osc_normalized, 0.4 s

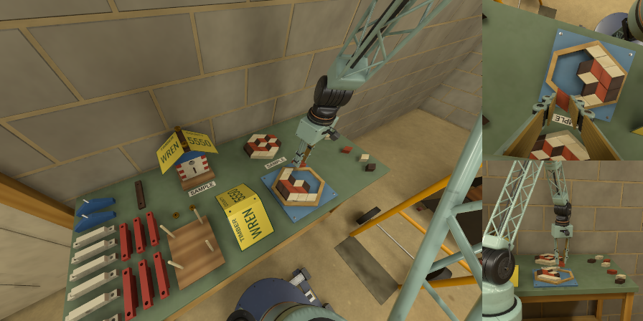R 604 270 92, 2 2 -100, -93 36 -2, 33. Base. Camera 45 250 671, 54 34 -77, 53 -85 0

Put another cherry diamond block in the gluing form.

[-0.185, -0.134, -0.023, 0.001, 0.008, -0.201, 0.73, 0.000, 0.000, 0.000]
